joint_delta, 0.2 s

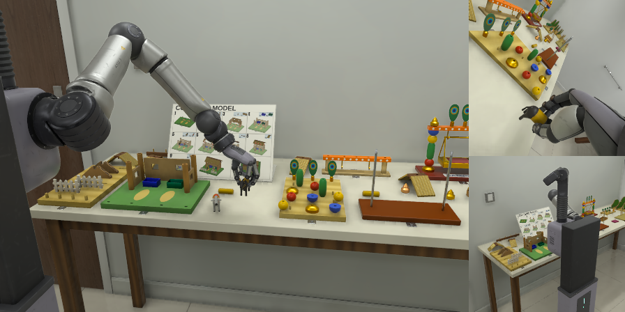R joints 128 -2 -42 115 -14 -9 87, 363 -455 881, 0 0 -100, -11 -99 0, 17, tips 12 24 105, 20 52 106, 5 54 105, -8 35 49. Torso joints 749. Base. Camera -631 -636 1296, 93 20 -32, 20 -98 -3

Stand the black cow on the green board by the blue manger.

R589471504566454539430485t501509498i499495499m500498499 B500500500
